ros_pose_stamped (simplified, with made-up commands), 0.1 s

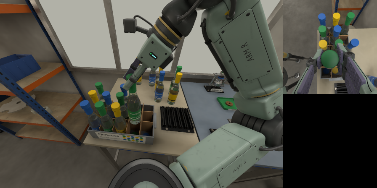R 482 71 339, 4 57 -82, 100 -5 1, 30. Base. Head 6 42. Camera 239 9 508, 74 8 -67, 11 -99 0
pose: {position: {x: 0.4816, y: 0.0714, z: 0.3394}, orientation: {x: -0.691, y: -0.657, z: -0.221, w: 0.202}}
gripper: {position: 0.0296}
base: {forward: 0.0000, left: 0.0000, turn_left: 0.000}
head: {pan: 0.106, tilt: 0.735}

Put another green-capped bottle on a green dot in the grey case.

pose: {position: {x: 0.4602, y: 0.0742, z: 0.3334}, orientation: {x: -0.677, y: -0.672, z: -0.216, w: 0.207}}
gripper: {position: 0.0006}
base: {forward: -0.0002, left: 0.0002, turn_left: 0.000}
head: {pan: 0.104, tilt: 0.734}
